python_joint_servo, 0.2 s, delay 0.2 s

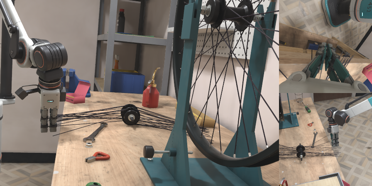R joints 9 34 133 14 110 -61, 568 -31 -5, -30 28 -91, -75 53 40, 5. Torso joints 18. Camera 1302 -673 275, -52 84 -15, 84 54 10
arm.servo_j([0.165, 0.600, 2.318, 0.245, 1.912, -1.065])
arm.gripper.move(0.005)
torso.move(0.018)

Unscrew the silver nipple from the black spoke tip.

arm.servo_j([-0.017, 0.335, 2.463, -0.154, 1.355, -0.770])
arm.gripper.move(0.000)
